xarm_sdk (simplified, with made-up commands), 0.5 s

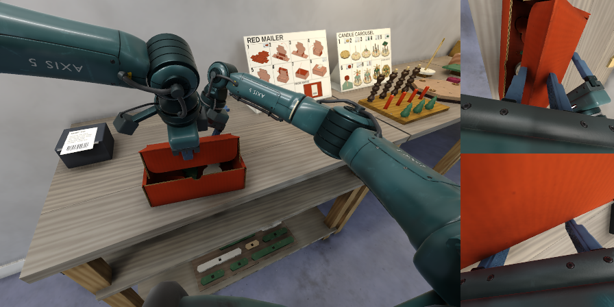R 596 -54 55, 2 43 -90, 1 90 43, 85. L 467 -25 140, 41 -1 -91, 91 -3 41, 33. Base. Camera 111 -23 408, 74 -21 -64, -28 -96 0
right.set_servo_cartesian([596.3, -53.7, 55.2, 154.4, 0.7, 178.8])
right.set_gripper_position(654)
left.set_servo_cartesian([467.0, -25.3, 140.4, 155.8, -0.3, 88.4])
left.set_gripper_position(256)
base.move(0.0, 0.0, 0.0)

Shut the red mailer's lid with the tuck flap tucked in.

right.set_servo_cartesian([594.7, -51.9, 57.2, 154.1, 0.6, 179.0])
right.set_gripper_position(655)
left.set_servo_cartesian([469.1, -24.9, 139.1, 155.7, -0.3, 88.9])
left.set_gripper_position(232)
base.move(0.1, 0.1, 0.0)
